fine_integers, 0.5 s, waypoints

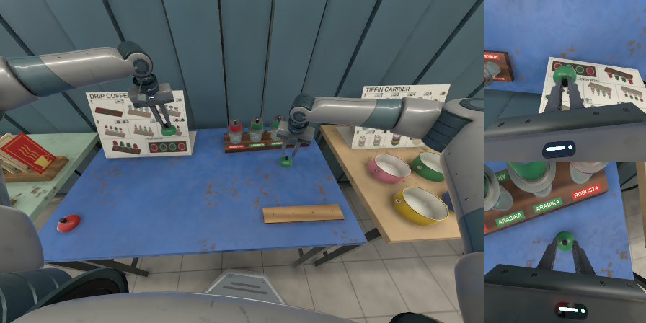R 670 -140 71, 21 -5 -98, -24 -97 0, 36. L 653 392 193, 18 10 -98, -45 89 1, 14. Base. Head 7 49. Camera 134 10 601, 65 8 -75, 12 -99 0
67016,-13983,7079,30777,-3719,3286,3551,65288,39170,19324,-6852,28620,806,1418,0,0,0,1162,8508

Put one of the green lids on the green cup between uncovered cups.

67025,-13939,7117,30795,-3715,3283,3551,72538,20155,22008,-6824,28607,738,0,-1,-7,1,1171,8508
